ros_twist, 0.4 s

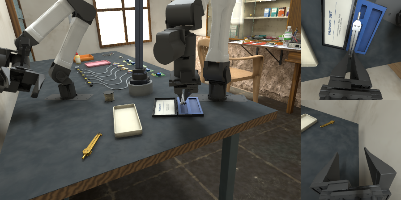R 286 -288 122, 75 48 -46, 66 -61 44, 75. L 203 182 57, -7 -1 -100, -15 99 0, 11. Camera 815 213 298, -91 -20 -37, -18 98 -7

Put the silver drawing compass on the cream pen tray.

right_twist: {linear: {x: 0.000, y: 0.000, z: 0.000}, angular: {x: 0.00, y: 0.00, z: 0.00}}
right_gripper: {position: 0.075}
left_twist: {linear: {x: 0.114, y: -0.203, z: 0.020}, angular: {x: -0.01, y: -0.02, z: 0.29}}
left_gripper: {position: 0.001}
